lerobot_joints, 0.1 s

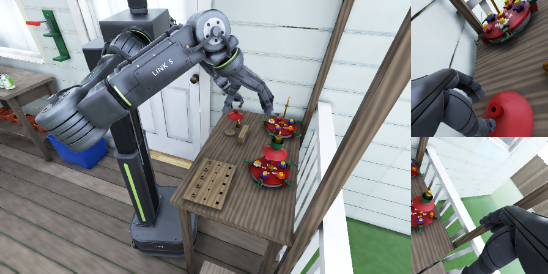R joints 142 98 -115 125 88 -81 19, 401 -380 506, 0 0 -100, 99 17 0, 81, tips 13 -10 103, 18 89 104, 3 90 105, -11 90 102, -24 88 86. L joints 20 62 -62 91 11 -32 73, 455 372 72, 3 0 -100, -99 -12 -3, 36, tips 13 -15 104, 20 -64 105, 5 -64 105, -8 -34 55, -18 -33 50. Torso joints 933. Base. Camera 331 -835 774, -5 78 -62, 100 6 0
{"right_j1.pos": 142.4, "right_j2.pos": 98.1, "right_j3.pos": -115.2, "right_j4.pos": 125.0, "right_j5.pos": 88.1, "right_j6.pos": -80.9, "right_j7.pos": 19.2, "right_grip.pos": 100, "right_thumb_x.pos": 12.6, "right_thumb_y.pos": -10.4, "right_thumb_z.pos": 103.3, "right_index_x.pos": 17.7, "right_index_y.pos": 89.1, "right_index_z.pos": 104.2, "right_middle_x.pos": 3.3, "right_middle_y.pos": 89.7, "right_middle_z.pos": 105.3, "right_ring_x.pos": -10.5, "right_ring_y.pos": 90.0, "right_ring_z.pos": 102.2, "right_little_x.pos": -23.7, "right_little_y.pos": 87.9, "right_little_z.pos": 85.7, "left_j1.pos": 20.2, "left_j2.pos": 62.4, "left_j3.pos": -62.0, "left_j4.pos": 91.1, "left_j5.pos": 11.0, "left_j6.pos": -32.1, "left_j7.pos": 72.8, "left_grip.pos": 45, "left_thumb_x.pos": 13.1, "left_thumb_y.pos": -15.2, "left_thumb_z.pos": 104.5, "left_index_x.pos": 20.1, "left_index_y.pos": -63.8, "left_index_z.pos": 104.9, "left_middle_x.pos": 5.2, "left_middle_y.pos": -63.5, "left_middle_z.pos": 105.0, "left_ring_x.pos": -8.1, "left_ring_y.pos": -34.1, "left_ring_z.pos": 55.2, "left_little_x.pos": -17.8, "left_little_y.pos": -32.9, "left_little_z.pos": 50.2, "t1.pos": 933.2, "forward.pos": 0.0, "left.pos": 0.0, "turn_left.pos": 0.0}

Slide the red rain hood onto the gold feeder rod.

{"right_j1.pos": 142.4, "right_j2.pos": 98.1, "right_j3.pos": -115.2, "right_j4.pos": 125.0, "right_j5.pos": 88.1, "right_j6.pos": -80.9, "right_j7.pos": 19.2, "right_grip.pos": 100, "right_thumb_x.pos": 12.5, "right_thumb_y.pos": -10.3, "right_thumb_z.pos": 103.3, "right_index_x.pos": 17.8, "right_index_y.pos": 89.0, "right_index_z.pos": 104.3, "right_middle_x.pos": 3.3, "right_middle_y.pos": 89.6, "right_middle_z.pos": 105.3, "right_ring_x.pos": -10.6, "right_ring_y.pos": 89.9, "right_ring_z.pos": 102.2, "right_little_x.pos": -23.7, "right_little_y.pos": 87.8, "right_little_z.pos": 85.8, "left_j1.pos": 17.5, "left_j2.pos": 58.8, "left_j3.pos": -57.1, "left_j4.pos": 92.8, "left_j5.pos": 7.3, "left_j6.pos": -44.3, "left_j7.pos": 82.5, "left_grip.pos": 45, "left_thumb_x.pos": 13.1, "left_thumb_y.pos": -15.3, "left_thumb_z.pos": 104.5, "left_index_x.pos": 20.2, "left_index_y.pos": -64.2, "left_index_z.pos": 104.9, "left_middle_x.pos": 5.2, "left_middle_y.pos": -63.7, "left_middle_z.pos": 104.8, "left_ring_x.pos": -8.1, "left_ring_y.pos": -34.1, "left_ring_z.pos": 55.0, "left_little_x.pos": -17.6, "left_little_y.pos": -32.9, "left_little_z.pos": 50.3, "t1.pos": 933.2, "forward.pos": 0.1, "left.pos": 0.1, "turn_left.pos": 0.0}
